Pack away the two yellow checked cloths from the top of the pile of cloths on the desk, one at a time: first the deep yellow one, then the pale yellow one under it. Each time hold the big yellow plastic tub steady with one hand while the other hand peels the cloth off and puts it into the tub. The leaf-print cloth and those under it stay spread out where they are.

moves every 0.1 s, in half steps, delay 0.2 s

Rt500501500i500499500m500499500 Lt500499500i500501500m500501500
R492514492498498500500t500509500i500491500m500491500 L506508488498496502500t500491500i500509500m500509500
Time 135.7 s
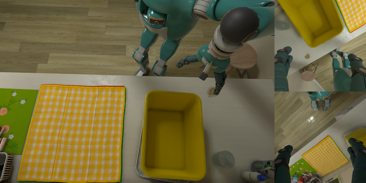C567 R490612397499600500581501441126t500425646i512574647m488574647e456584456 L556630320500600500420500560126t500575645i512426647m488426647e612603358

R480536478498494500500t500512500i500488500m500488500 L512520472498492506500t500488500i500512500m500512500e512522490
R468556464496490500500t500511500i500489500m500489500 L518528460496488508500t500489500i500511500m500511500e516528488
R460568456494488500500t500508499i500490499m500490499 L520530454496488508500t500492500i500511500m500511500
R456572456494486500500t500507500i500489500m500489500 L520528456496488508500t500493500i500511500m500511500
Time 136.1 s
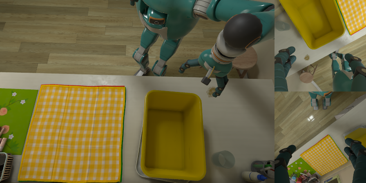C567 R487617394499600499582500443112t500435646i512564647m488564647e454586455 L557633316497600499418498557112t500565646i512436647m488436647e614605358

R454576454494486502500t500506500i500489500m500489500e466532488 L518528458496488508500t500494500i500511500m500511500
R454578452492486502500t500506500i500488500m500488500e468532488 L518528458496488506500t500494500i500511500m500511500
R454578452492486500500t500507500i500489500m500489500e468538488 L520530456496488506500t500494500i500511500m500511500
R454580452494486500500t500508500i500489500m500489500e470542484 L518532458494488508500t500493500i500511500m500511500
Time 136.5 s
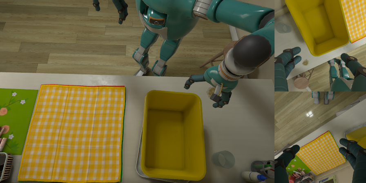C567 R478633384499600495588499452091t500443646i512551647m488551647e446594452 L561639307491600495413495549091t500557646i512448647m488448647e617610356

R454578450492486502500t500508500i500488500m500488500e474542482 L518528458494488508500t500492500i500511500m500511500
R456576452492484502500t500509500i500488500m500488500e476542484 L518526458496488508500t500491500i500512500m500512500
R454580452492486500500t500509500i500495500m500495500e476546482 L520530458496486508500t500491500i500505500m500505500
R454578450492486500500t500509500i500495500m500495500e480544482 L518528456494488508500t500491500i500505500m500505500
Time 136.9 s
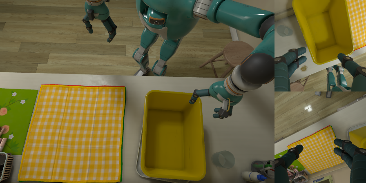C567 R467653372499599489593497464066t500453646i512536647m488536647e438605447 L565647296486599491409490540068t500547646i512463647m488463647e620614355

R454578452492486502500t500510500e482546480 L518528458496488508500t500491500i500504500m500504500
R454580454494486502500t500503499i500495499m500495499e484550478 L520530458496488508500t500500499i500502499m500502499
R454578452492486500500t500513497i500488497m500488497e488546478 L520528458494488508500t500492498i500509498m500509498
R452580452492486500500t500503500i500498500m500498500 L518530458494486508500t500496500i500501500m500501500
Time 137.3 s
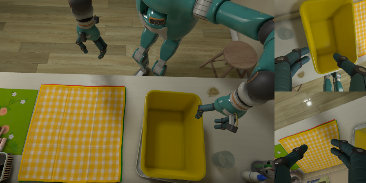C567 R458668363500599484596495473052t500463646i512532647m488532647e435612444 L569652288481597487406486532054t500538646i512468647m488468647e621616354

R454578452492486502500t500513498i500493499m500493499 L518528458496486508500t500495500
R454578452492484502500t500499501i500506501m500506501 L516526460496486508500t500496500i500501500m500501500
R454578452492484500500 L514524466494486510500t500498500i500499500m500499500
R454578454492484500500 L514522470494486510500i500499500m500499500
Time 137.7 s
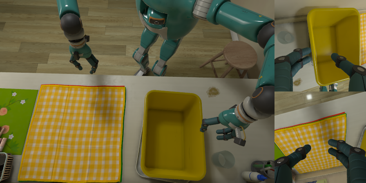C567 R448685352502598480599495484036t500472644i512525646m488525646e433624439 L573658278477596482405481523047t500534645i512470647m488470647e621619353

R456578454490482502500e508558472 L514522472494486508500
R460578458492486502500e516554468 L514524468496490506500
R464576464 L516530462
R472568470 L516532460
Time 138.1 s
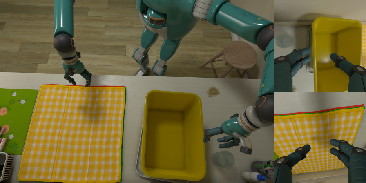C567 R437704341505597475600494499045t500469645i512531646m488531646e435640431 L576664270472593475404475514046t500532645i512470646m488470646e622622352

R478562478 L514536464
R486540486 L510526476
L504512490
hold
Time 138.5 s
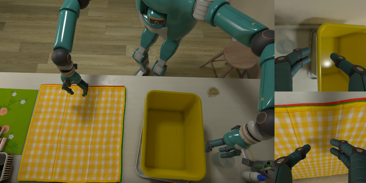C567 R432717337505597474600494499045t500468645i512531646m488531646e440649426 L578671263472593475404475513046t500532645i512470646m488470646e617624349

hold
R500502500 L498504500
R500512500 L486528498
R500524500 L474552496
